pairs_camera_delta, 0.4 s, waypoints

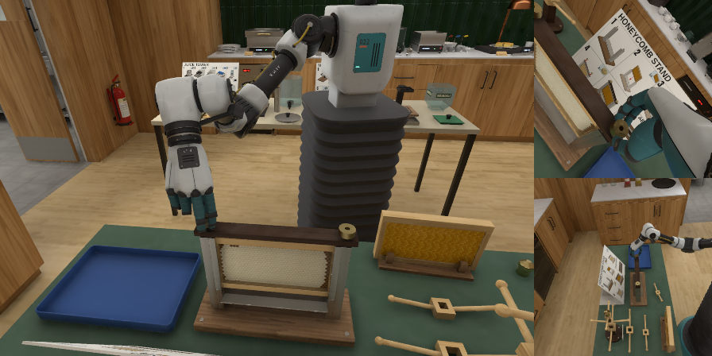R -117 74 568, 0 86 51, 28 49 -83, 21, tips 14 30 123, 25 66 125, 6 66 124, -10 41 56, -22 41 52. Base. Camera 599, -2 -86 -50

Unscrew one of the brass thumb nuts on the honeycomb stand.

position x=+1 y=+0 z=+0 rotation rx=-0.3 ry=-26.0 rz=-16.3 grip=-14 thumb thumb_x=+0 thumb_y=+2 thumb_z=+0 index index_x=-1 index_y=-2 index_z=-1 middle middle_x=+0 middle_y=-1 middle_z=-1 ring ring_x=+0 ring_y=+0 ring_z=+0 little little_x=+0 little_y=+1 little_z=+0 | base forward=+0 left=+0 turn_left=+0.0
